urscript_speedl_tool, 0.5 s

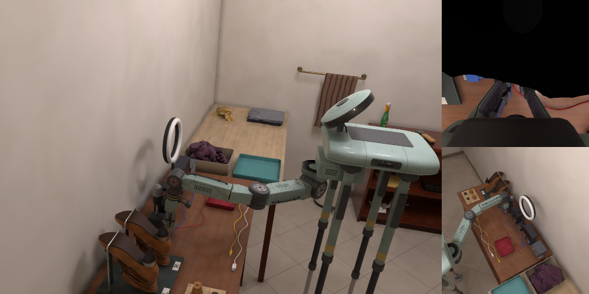R -150 1066 1430, -8 100 2, 17 0 98, 11. Base. Camera 1921, 3 42 91, 100 -8 0

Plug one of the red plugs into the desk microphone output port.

speedl(in_tool([0.007, 0.001, 0.001, 0.00, 0.01, 0.00]), a=5)
rq_move(255)
set_base([0.000, 0.000, 0.000])
